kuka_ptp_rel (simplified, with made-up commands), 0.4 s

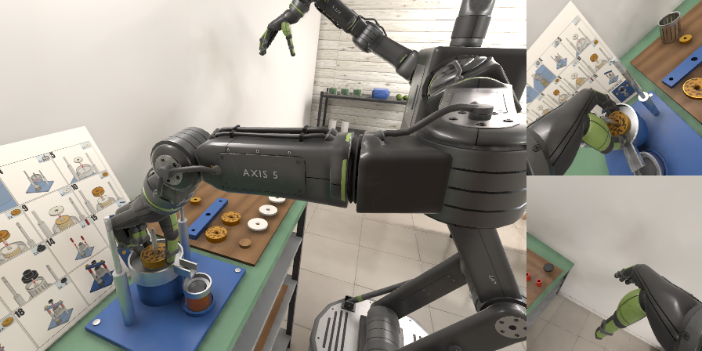R joints 118 43 -84 87 -96 89 -137, 548 -220 415, 0 0 -100, 100 0 0, 96, tips 15 -12 123, 21 106 124, 4 106 125, -13 107 122, -28 104 102. L joints 52 80 -58 82 89 -47 -6, 494 524 96, -1 -1 -100, -100 8 1, 43, tips 15 -16 124, 23 -74 126, 6 -74 125, -10 -43 56, -22 -42 51. Torso joints 455. Base. Camera 193 816 416, 32 -85 -41, -93 -37 4

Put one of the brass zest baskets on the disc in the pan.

R: PTP_REL {A1 0.00, A2 -0.06, A3 -0.01, A4 -0.05, A5 -0.01, A6 0.00, A7 0.01}
L: PTP_REL {A1 0.00, A2 -0.04, A3 0.00, A4 -0.09, A5 0.04, A6 -0.01, A7 -0.07}
L: GRIP(50.3)
L: SET_thumb({thumb_x -1.5, thumb_y 20.0, thumb_z 2.4})
L: SET_index({index_x 0.8, index_y -12.4, index_z 1.3})
L: SET_middle({middle_x 0.2, middle_y -11.7, middle_z 2.1})
